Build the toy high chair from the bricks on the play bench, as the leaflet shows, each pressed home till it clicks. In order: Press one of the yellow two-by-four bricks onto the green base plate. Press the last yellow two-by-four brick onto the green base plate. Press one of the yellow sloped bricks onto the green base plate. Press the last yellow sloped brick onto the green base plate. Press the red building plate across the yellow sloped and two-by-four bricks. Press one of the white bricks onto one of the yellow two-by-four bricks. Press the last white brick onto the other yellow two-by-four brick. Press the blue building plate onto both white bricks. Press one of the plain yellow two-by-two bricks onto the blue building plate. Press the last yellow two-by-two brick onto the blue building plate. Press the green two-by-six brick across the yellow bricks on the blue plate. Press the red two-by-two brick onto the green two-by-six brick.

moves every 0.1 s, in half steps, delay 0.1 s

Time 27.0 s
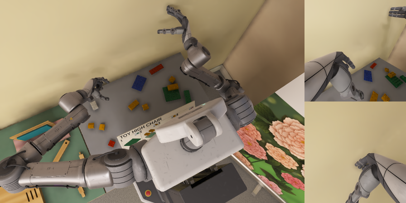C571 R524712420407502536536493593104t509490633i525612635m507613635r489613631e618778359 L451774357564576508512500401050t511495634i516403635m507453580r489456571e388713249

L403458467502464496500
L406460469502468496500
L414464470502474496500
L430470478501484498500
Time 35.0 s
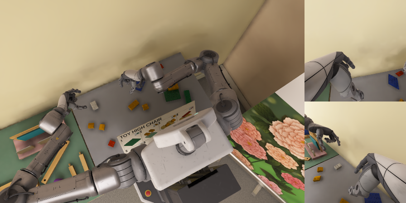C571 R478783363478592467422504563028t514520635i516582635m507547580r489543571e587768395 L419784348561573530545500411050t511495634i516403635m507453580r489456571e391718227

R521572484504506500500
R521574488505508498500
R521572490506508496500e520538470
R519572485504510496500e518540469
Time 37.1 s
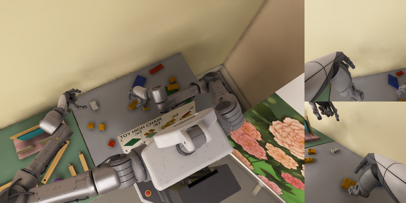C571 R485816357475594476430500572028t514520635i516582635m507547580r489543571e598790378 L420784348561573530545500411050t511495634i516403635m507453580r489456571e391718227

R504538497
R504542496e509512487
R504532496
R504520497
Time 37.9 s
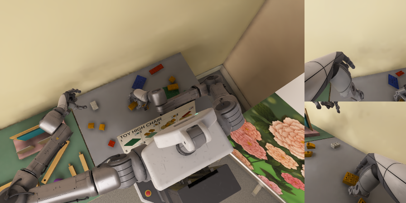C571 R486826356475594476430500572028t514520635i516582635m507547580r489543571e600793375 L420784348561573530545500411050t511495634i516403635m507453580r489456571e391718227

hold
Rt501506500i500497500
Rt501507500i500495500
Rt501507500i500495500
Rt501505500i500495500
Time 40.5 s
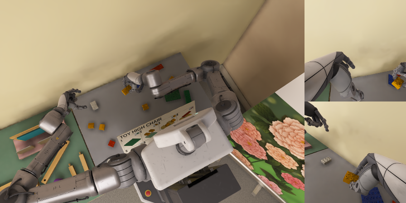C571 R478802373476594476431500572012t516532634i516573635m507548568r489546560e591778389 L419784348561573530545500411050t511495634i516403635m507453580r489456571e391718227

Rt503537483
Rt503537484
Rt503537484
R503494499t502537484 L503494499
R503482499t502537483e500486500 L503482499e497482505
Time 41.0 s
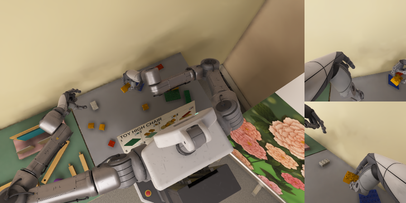C571 R477801374475594476431500572012t516532634i516573635m507548568r489546560e591776390 L420784348561573530545500411050t511495634i516403635m507453580r489456571e391718227

R503466499t502537483e500468500 L504466497e497466505
R504452497t502537484e500456500 L504452497e498454504
R504444497t502537484e496450503 L505444498e498448504
R503446499t502537484e496450503 L504446500e498450504
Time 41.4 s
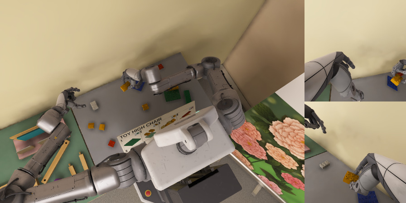C571 R477794374475594476431500572012t516532634i516573635m507548568r489546560e591771390 L419777348561573530545500411050t511495634i516403635m507453580r489456571e392711227

R503452499t502537484e499454502 L503452499e498456504
R503458499t502537484e500458500 L503456499e498460504
R503456499t502537484e500458500 L504456497e498460504
R503458499t502537484e500458500 L505458498e498462504
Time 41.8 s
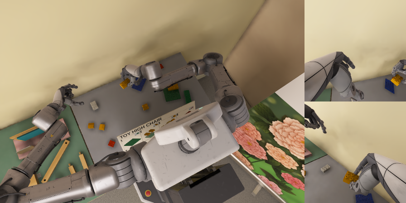C571 R477784374475594476431500572012t516532634i516573635m507548568r489546560e590761391 L419767348561573530545500411050t511495634i516403635m507453580r489456571e392701227

R503468499t502537484e502462496 L505468498e498472504
R503484499t501537484e502478496 L503482499
Rt501537484 L503494499
Rt501537484
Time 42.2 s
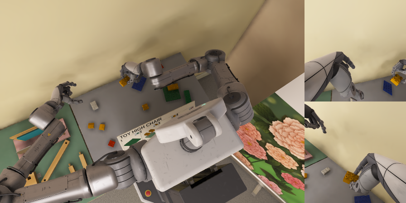C571 R477778374475594476431500572012t516532634i516573635m507548568r489546560e591753390 L420761348561573530545500410050t511495634i516403635m507453580r489456571e391694227

Rt501537484
Rt501537484
R503498499t501537484
R496512496t501537484
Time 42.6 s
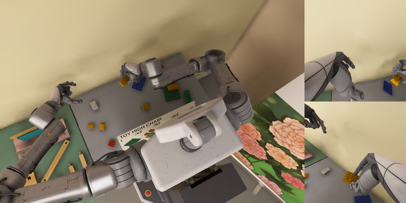C571 R477778374475594476431500572012t516532634i516573635m507548568r489546560e591754390 L420761348561573530545500410050t511495634i516403635m507453580r489456571e391694227

R488532492t501537484
R480556490500506500500t501536484
R475574487502512501500t501536484
R473584487502518501500t501537484
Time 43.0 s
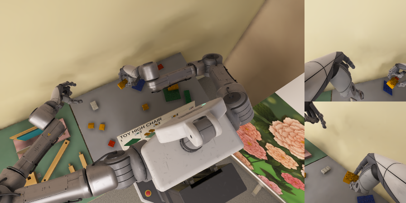C571 R473787373475594477433501574012t516532634i516573635m507548568r489546560e589758387 L419761348561573530545500411050t511495634i516403635m507453580r489456571e391694227

R471588486503522499500t500537484e468554448
R471590486503522499500t500536484e466550447
R473590487503522499500t500536484e467548445
R477586488503520499500t500536484e471544447
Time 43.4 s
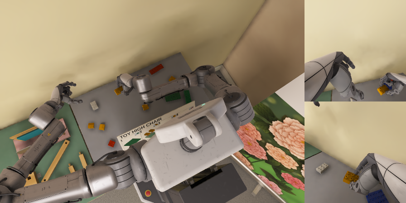C571 R467805371473595482444500583012t516532634i516573635m507548568r489546560e582769377 L419761348561573530545500411050t511495634i516403635m507453580r489456571e391694227

R483576489502516501500t500536484e476534454
R490558493t500536484
R497544496502504501500t500536484
R500530500t500536484
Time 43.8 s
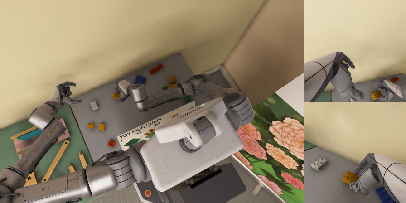C571 R463820369472595485452500588012t516532634i516573635m507548568r489546560e578776367 L419761348561573530545500411050t511495634i516403635m507453580r489456571e391694227

R503520499t500536484
R503512499t500536484i507461483
R503508499t500536484
R503504499t500536484
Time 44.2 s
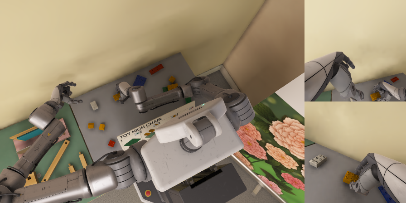C571 R463825369472595486453499588012t516532634i517573635m507548568r489546560e578778365 L420761348561573530545500411050t511495634i516403635m507453580r489456571e391694227

R503502499t500536484
Rt499536484
Rt499536484
Rt499536484
Rt499536484
Rt499530488i504468487
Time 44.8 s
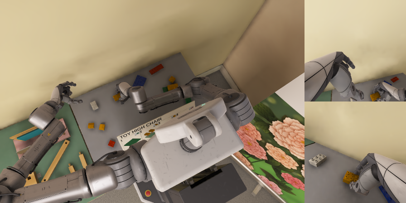C571 R463826369472595486453499588012t516532634i517573635m507548568r489546560e578778365 L419761348561573530545500411050t511495634i516403635m507453580r489456571e391694227

Rt499512497i501487497
Rt500499500i497501500
hold
Ri499501500
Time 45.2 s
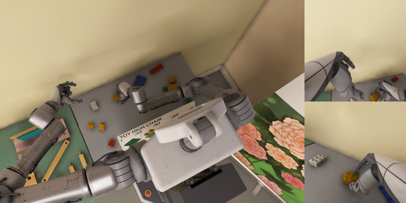C571 R463825369472595486453499588014t515531634i519574635m507548568r489546560e578778365 L419761348561573530545500411050t511495634i516403635m507453580r489456571e391694227

Rt500500499i499500500
Rt500498500i500502500
Rt499493500i499506500m500499503r500499503
Rt498490500i499508499m500499507r500499506
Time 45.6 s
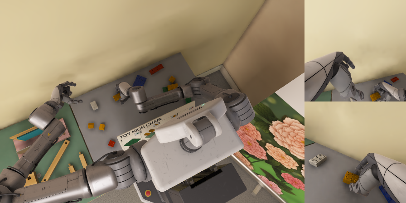C571 R463825369472595486453499588017t515529633i517576636m507548568r489546560e578778365 L419761348561573530545500411050t511495634i516403635m507453580r489456571e391694227

Rt499493500i499505500m500498508r500499506
Ri499501500m500500507r500499506
Ri500498500m500500505r500499505
hold
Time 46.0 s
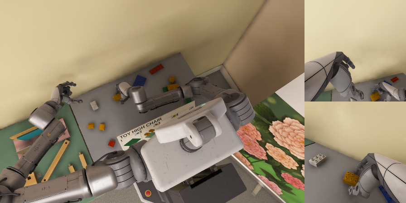C571 R463825369472595486453499588028t514520634i516583635m507547577r489545567e578778365 L419761348561573530545500411050t511495634i516403635m507453580r489456571e391694227

Rt500501500i500498500m500500502r500499502
hold
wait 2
R504478500
R508454502e501486521
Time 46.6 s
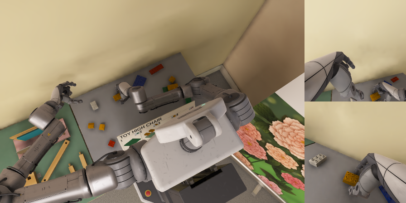C571 R463825369472595486453499588026t514521634i516581635m507547580r489543571e578778365 L420761348561573530545500411050t511495634i516403635m507453580r489456571e391694227

R524430510e514478534
R539418520e528474539
R550420525e537472539
R550428525
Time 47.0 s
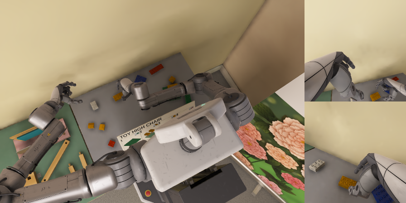C571 R467813371471595486453499588026t514521634i516580635m507547580r489543571e582775370 L419761348561573530545500410050t511495634i516403635m507453580r489456571e391694227

R542446519
R531462513
R519480507
hold
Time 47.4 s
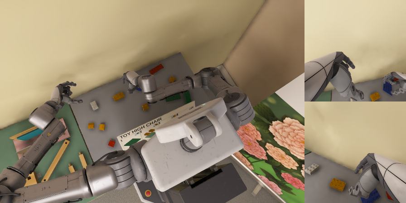C571 R476801376471595486453499588026t514521634i516580635m507547580r489543571e589771375 L420761348561573530545500410050t511495634i516403635m507453580r489456571e391694227

hold
hold
R503502499 L504502497
R503514499e498512504 L504514497e499518502
R503530499e498530504 L504530500e498536504
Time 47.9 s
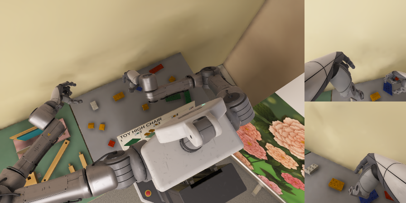C571 R476801376472595486453499588026t514521634i516580635m507547580r489543571e589770376 L419761348561573530545500410050t511495634i516403635m507453580r489456571e391695227

R502546501e499544502 L504544500e498550504
R500554500e499548497 L503552499e498556504
R503552499e499546497 L503552499e498554504
R504544497e500544500 L504544497e498548504
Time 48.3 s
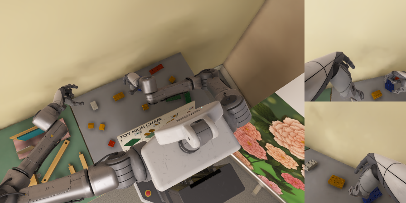C571 R476810376472595486453499588026t514521634i516580635m507547580r489543571e589778376 L419770348561573530545500411050t511495634i516403635m507453580r489456571e391704227

R503540499e499542502 L505538498e499544502
R503538499e497542501 L505538498e498542504
R503538499e497540501 L504538500e498540504
R503530499e497538505 L503530499e499534502
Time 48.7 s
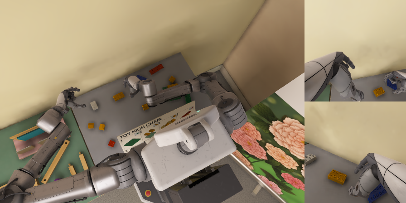C571 R476819376472595486453499588026t514521634i516580635m507547580r489543571e589788375 L420779348561573530545500410050t511495634i516403635m507453580r489456571e391713227

R503514499e496524507 L503514499
Re498508504
hold
hold
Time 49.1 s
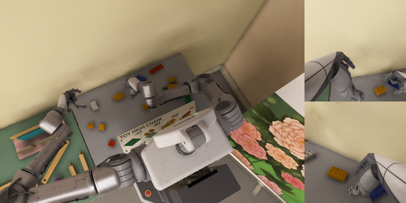C571 R476823376472595486453499588026t514521634i516580635m507547580r489543571e589793376 L420784349561573530545500411050t511495634i516403635m507453580r489456571e391717227

hold
R518488509 L519504507i500503501
R538478519499504502500 L538512517t501496500i500507501
R553472524496516507500 L561530526498500504500t501493500i500510500
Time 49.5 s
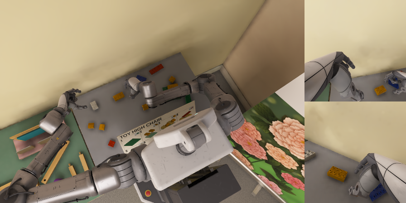C571 R477822376472595486453499588026t514521634i516580635m507547580r489543571e590792377 L421784349561573530545500410050t511495634i516404635m507453580r489456571e391719228

R557474524494528513500 L575544533496498507500t502490500i500510500
R555476525495534515500e546516476 L583554539495498511500t502489500i500504500
R549480522495536515500e539518475 L583558539495498511500t501497500i500504500
R546482519495536515500 L583560539496498513500t500499500i500503500
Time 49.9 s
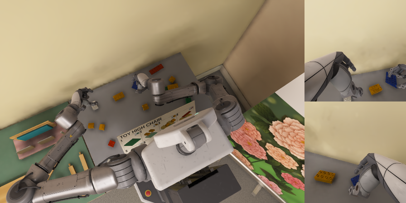C571 R488817382462592488468499595026t514521634i516580635m507547580r489543571e601794374 L434793356557577529545499411034t513484634i516415636m507453580r489456571e391741235

R545482518496534516500 L580564536496498513500t500499500i500503500e528612570
R545482518498534517500 L575562533495498511500
R543484517499536515500 L563560530496498509500t500501500
R542484514501536516500 L544548520t500494500i500508499m500500499
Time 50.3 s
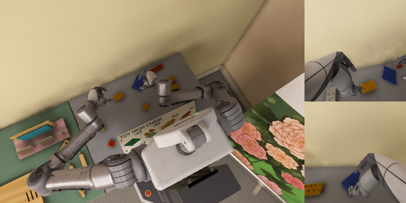C571 R497813387450586497493500600026t514521634i516580635m507547580r489543571e608799367 L450806364550582526546500411031t513482634i516418636m507453580r489456571e396764248

R544484515503536517500e519520462 L524534510t500499500i500501500m500499500
R546482516503534517500e519516467 L510520503t500497500i500501500
R547482517504534515500e514516467 L506510501t500501500i500496500
R548482520504534515500e513516466
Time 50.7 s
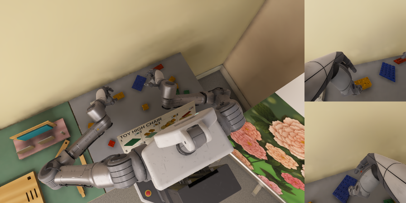C571 R505809391440580511519500598026t514521634i516580635m507547580r489543571e612803358 L456815367548584526547500412027t514480634i516420635m507453580r489456571e401774253

R548480520504530513500e514510471
R544480520503520508500e521502486
R538484519503510504500e523494498
R523490512
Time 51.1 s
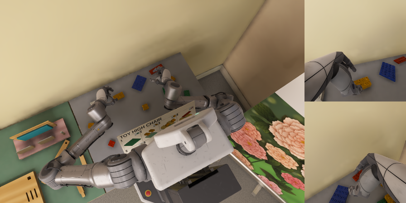C571 R515805396437573525538501592026t514521634i516580635m507547580r489543571e616805353 L457815367548584526547500412029t513481634i516418635m507453580r489456571e401774253

hold
hold
hold
hold
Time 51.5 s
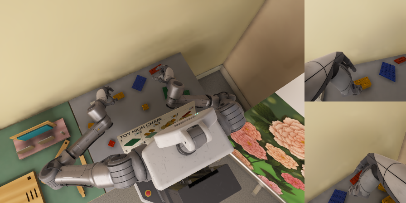C571 R518804397437573527540500592026t514521634i516580635m507547580r489543571e618804353 L457815367548584526547500412029t513481634i516418635m507453580r489456571e401774253

hold
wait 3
L498498499
hold
hold
